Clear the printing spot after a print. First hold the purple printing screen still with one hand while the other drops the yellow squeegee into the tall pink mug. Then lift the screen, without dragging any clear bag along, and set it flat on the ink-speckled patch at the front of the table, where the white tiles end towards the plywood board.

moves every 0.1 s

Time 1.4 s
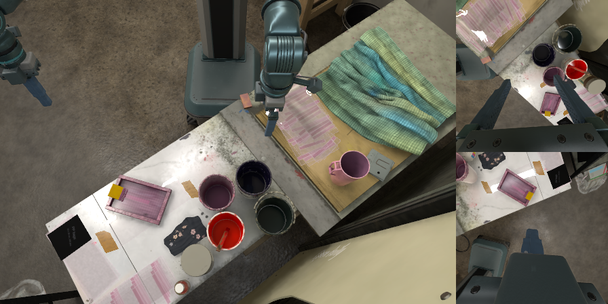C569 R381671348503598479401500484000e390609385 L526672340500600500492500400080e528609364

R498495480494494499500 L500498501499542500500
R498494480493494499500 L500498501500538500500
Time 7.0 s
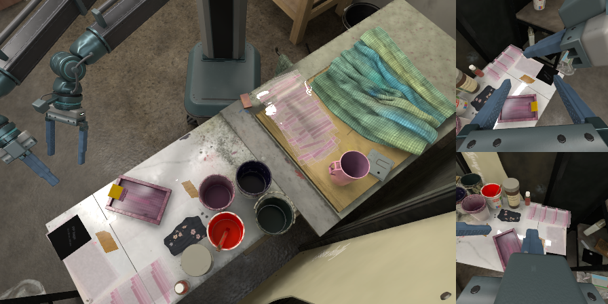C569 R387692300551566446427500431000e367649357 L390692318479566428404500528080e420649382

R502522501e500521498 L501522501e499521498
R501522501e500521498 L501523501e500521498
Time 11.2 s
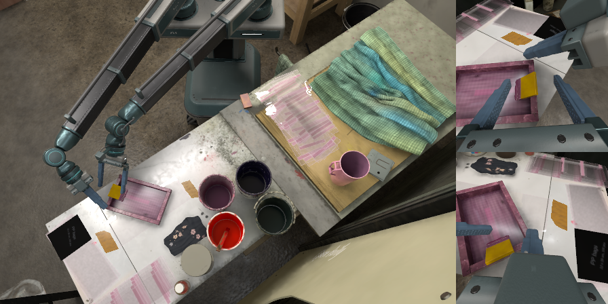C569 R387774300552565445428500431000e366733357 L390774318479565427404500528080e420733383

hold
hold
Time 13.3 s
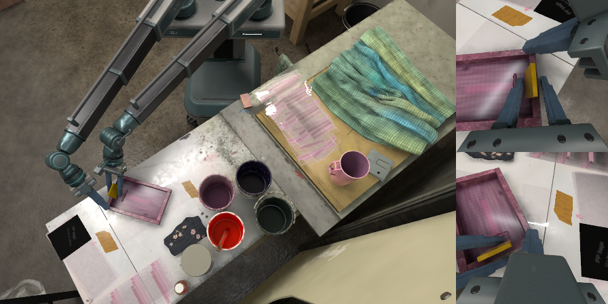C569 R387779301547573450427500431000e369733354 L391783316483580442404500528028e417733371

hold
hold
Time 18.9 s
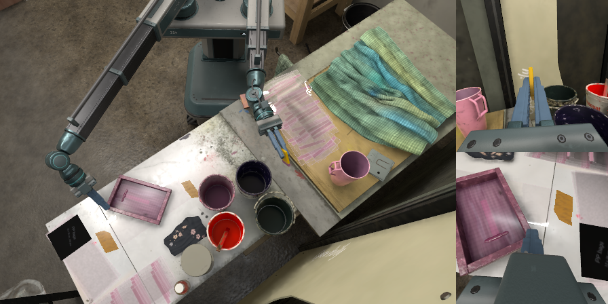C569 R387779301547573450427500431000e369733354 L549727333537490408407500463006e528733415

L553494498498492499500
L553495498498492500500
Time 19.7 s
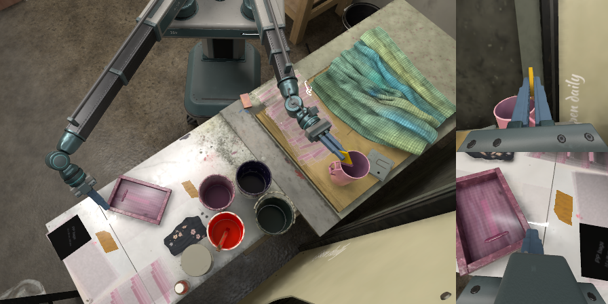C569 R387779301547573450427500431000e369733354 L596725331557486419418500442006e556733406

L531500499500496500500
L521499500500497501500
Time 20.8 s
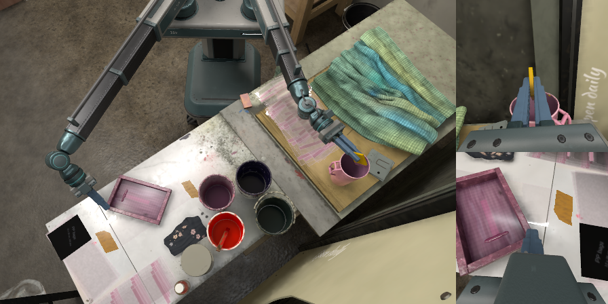C569 R387779301547573450427500431000e369733354 L607729332561493421421500439006e563733405

L502515502506500505500
L500514501505500504500
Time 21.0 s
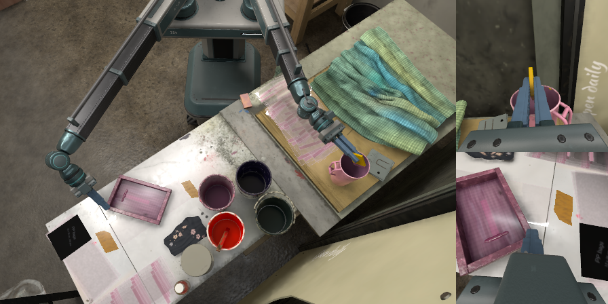C569 R387779301547573450427500431000e369733354 L608733332561500421421500439006e564733406

L499510501504500503500
L499507501503500502540
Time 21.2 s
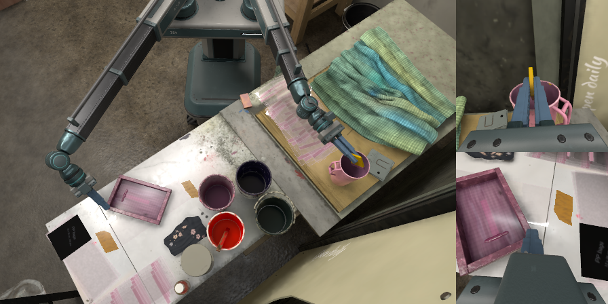C569 R387779301547573450427500431000e369733354 L607736333561504421421500439006e564733406

L500503500502500501540
L500500500500500501540
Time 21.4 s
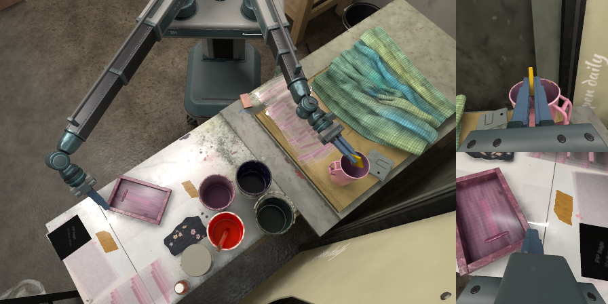C569 R387779301547573450427500431000e369733354 L608736332561505421421500439006e564733406

L500499501500500501540
L500499501500500500540
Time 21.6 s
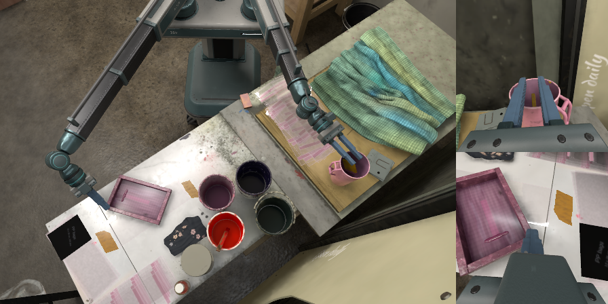C569 R387779301547573450427500431000e369733354 L608736333561505421421500439029e564733406

L500499500500500500540
L500499500500500500540
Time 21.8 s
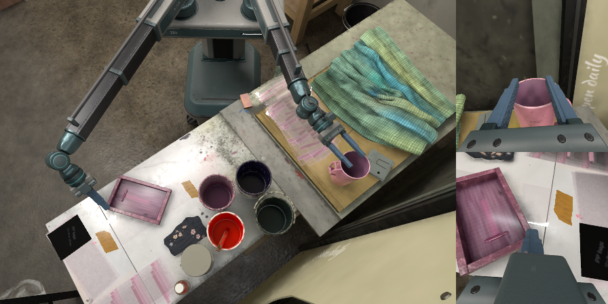C569 R387779301547573450427500431000e369733354 L608736333561505421421500439050e564733406

L500499501500500500530
hold
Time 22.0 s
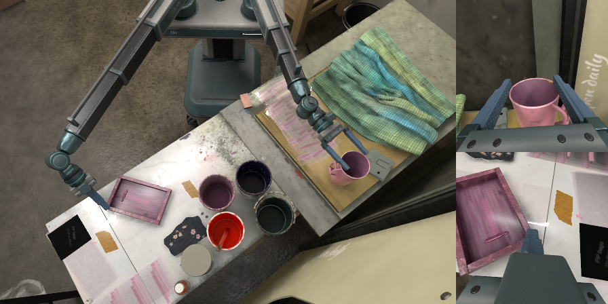C569 R387779301547573450427500431000e369733354 L608736333561505421421500439078e564733406

hold
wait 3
R500496501499500499500 L497498504
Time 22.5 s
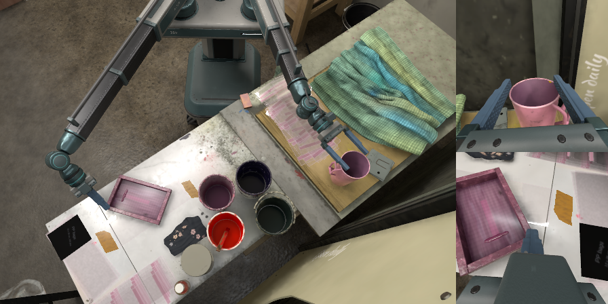C569 R387779301547573450427500431000e369733354 L608736333561505421421500439080e564733406

R501492502497499497536 L494498509
R505487506495497495500 L492498514
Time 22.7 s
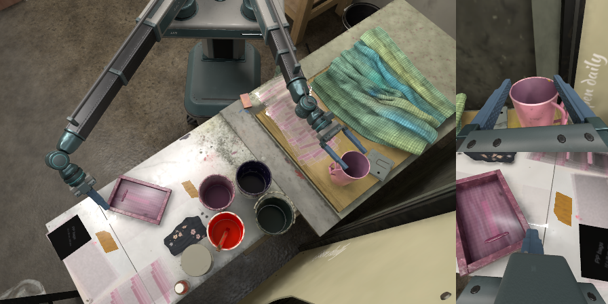C569 R387779301548572449427500431000e369733355 L607737333561505421421500439080e563733408

R511486512495494495500 L492498516
R519490519497489497500 L491498517
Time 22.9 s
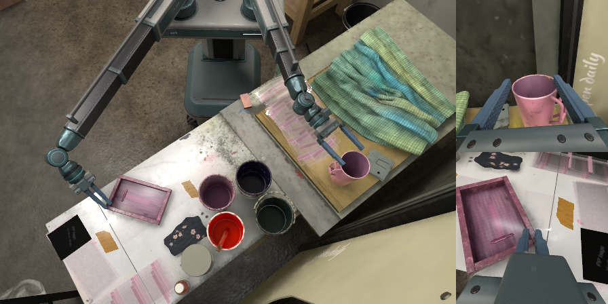C569 R389776302552568448430500429010e368733358 L605737337561505421421500439080e561733411

R526494524499486498500 L490498518
R529496527500484499500 L489498519
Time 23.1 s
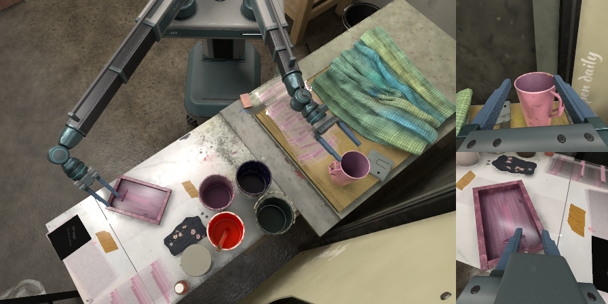C569 R395775308560566454439500421036e369733359 L602736341561505421421500439080e559733415

R529498528500484501500 L489498520
R528500527500484501500 L489498520
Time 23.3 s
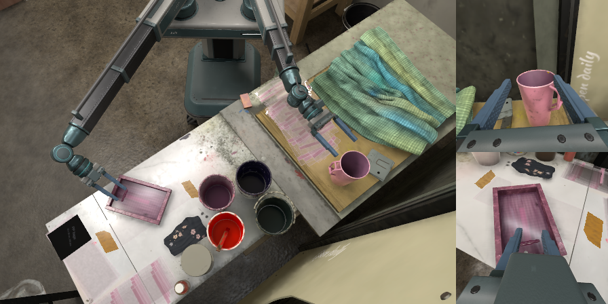C569 R400775313564566460446500416036e373733361 L600736345561505421421500439080e556733419

R527500526501485501500 L489498519
R523501522501487501500 L489498517
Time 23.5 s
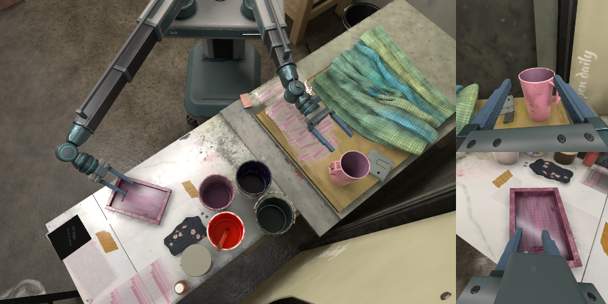C569 R406775319567566468457500410036e376733362 L598736349561505421421500439080e554733423

R519501519501489502500 L491499516
R514501514501492502500 L493499513
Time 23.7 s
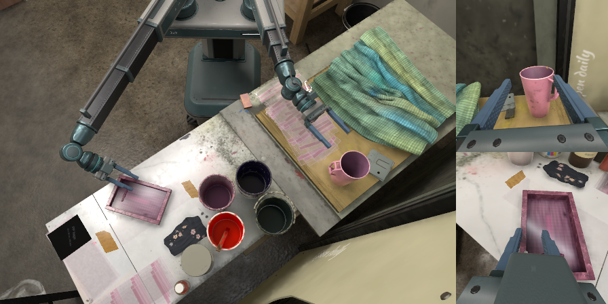C569 R412776324569568476467500406036e379733362 L595736353561505421421500439080e552733427

R509501509500495502500 L495498510
R505499505 L497498506
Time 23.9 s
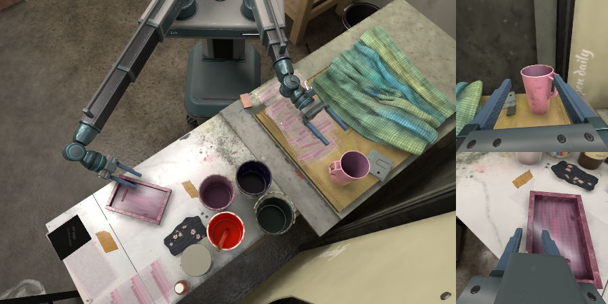C569 R414776326570569478470500404036e381733362 L594736355561505421421500439080e551733429

R502498502
hold
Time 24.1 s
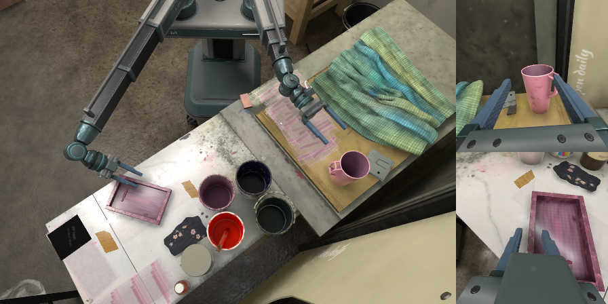C569 R414777327569569479472499404036e381733363 L593736356561505421421500439080e551733429

hold
hold
R502501500501500502500
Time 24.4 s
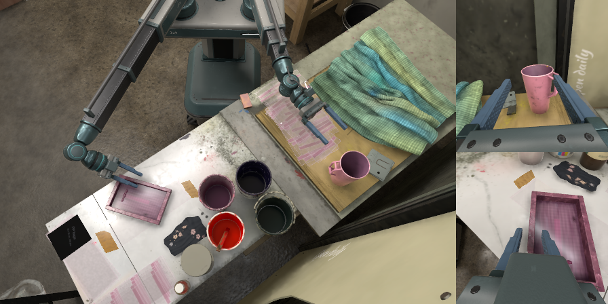C569 R414777326569569479471500404036e381733362 L593736356561505421421500439080e551733429

R504505500502500504500
R506508500502500506500
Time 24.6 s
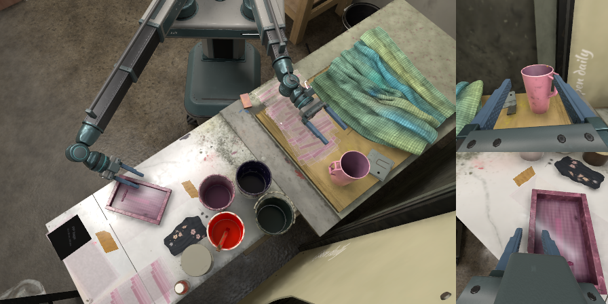C569 R416779326567572480471500404036e383733362 L593736356561505421421500439080e551733429

R506508499502500507500
R505508499502500507500
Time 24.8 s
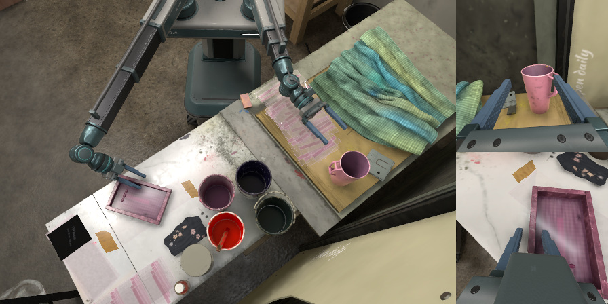C569 R417781326563576482471500404036e387733361 L593736356561505421421500439080e551733429

R504507500501500506500
R502504500501500505500
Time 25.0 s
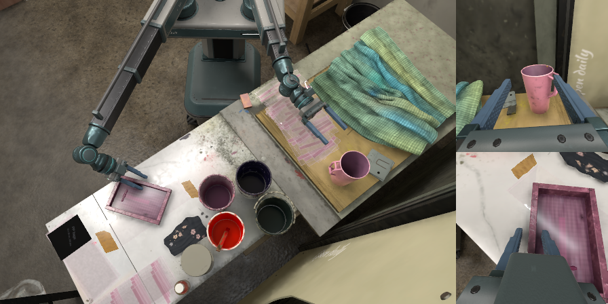C569 R418783326559578482472500404036e389733360 L593736356561505421421500439080e551733429

R501502500501500503500
hold
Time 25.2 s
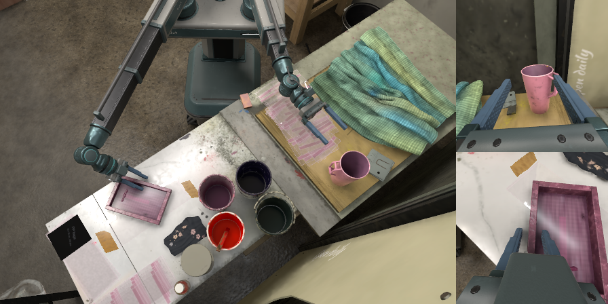C569 R418783325558580483472500404036e391733360 L593736356561505421421500439080e551733429

hold
R500498501500500500464
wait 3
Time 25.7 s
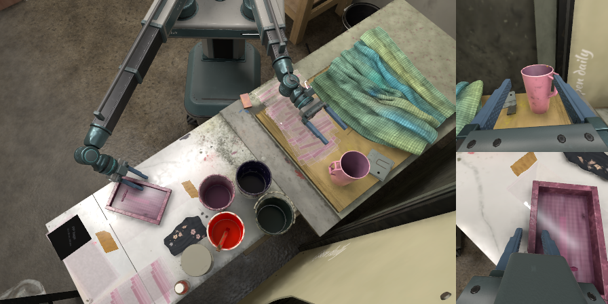C569 R418783326558580483472500404036e391733360 L593736356561505421421500439080e551733429

hold
hold
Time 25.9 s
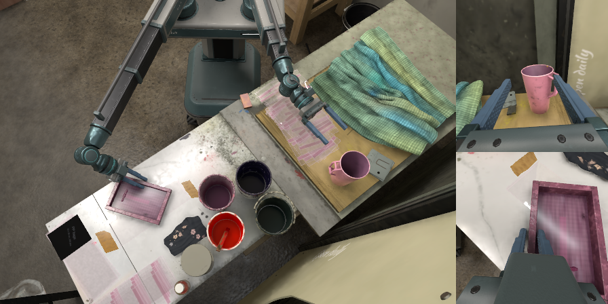C569 R418783326558580483472500404014e391733360 L593736356561505421421500439080e551733429

hold
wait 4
L500498501
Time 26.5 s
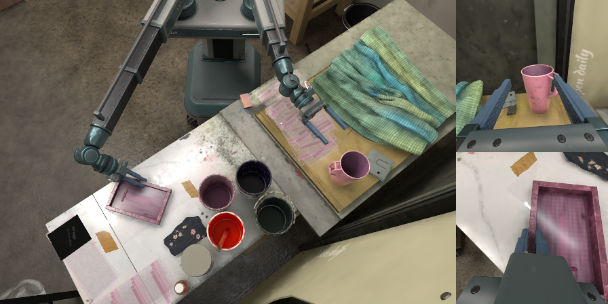C569 R418783326558580483472500404013e391733360 L593736356561505421421500439080e551733429

R500493501e500494500 L500493501e500494499
R500484501e500486500 L500485501e500486499
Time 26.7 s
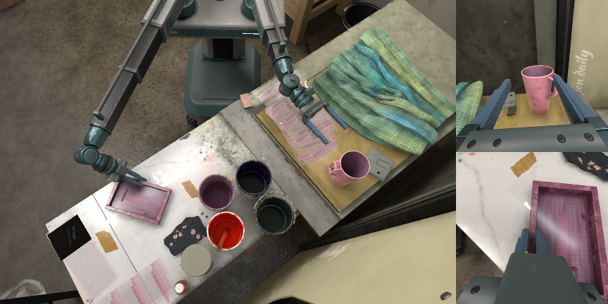C569 R418782326558580483472500404013e391732360 L593735356561505421421500439080e551732429

R500477501e499480500 L500477501e500480499
R500474501e499478500 L500475501e500478499
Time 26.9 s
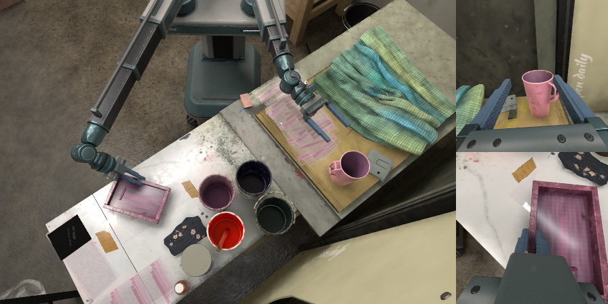C569 R418777326558580483472501404013e391728360 L593730356561505421421500439080e551728429

R500477501e500479500 L500478501e500479499
R500484500e500486500 L500485501e500486499
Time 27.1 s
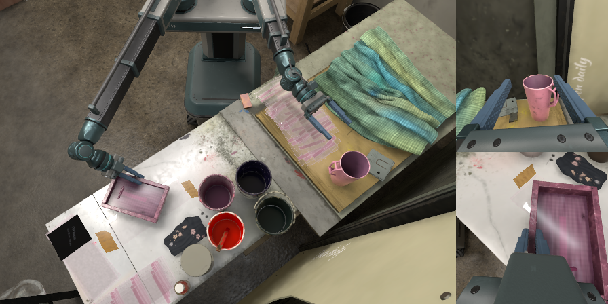C569 R418772326558580483472500404013e391723360 L593726356561505421421500439080e551723429

R500493500
hold
